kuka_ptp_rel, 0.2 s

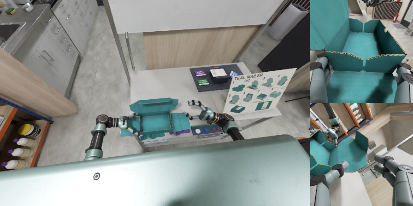R joints -14 30 76 138 -81 -88, 391 -240 161, 39 91 16, 41 -33 85, 55, tips 0 -37 145, 12 35 146, -12 35 147. L joints -2 5 76 72 -85 -16, 381 55 30, -1 -92 -39, -100 1 -1, 126, tips 0 81 143, 12 -67 148, -12 -67 148. Torso joints 830. Base. Head -7 60. Camera 118 -9 754, 49 -6 -87, -12 -99 0

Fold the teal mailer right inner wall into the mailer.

R: PTP_REL {A1 -2.98, A2 -1.41, A3 -1.47, A4 3.52, A5 0.18, A6 1.86}
R: GRIP(54.7)
L: PTP_REL {A1 0.06, A2 -0.01, A3 -0.08, A4 -0.01, A5 0.00, A6 -0.01}
L: GRIP(115.8)
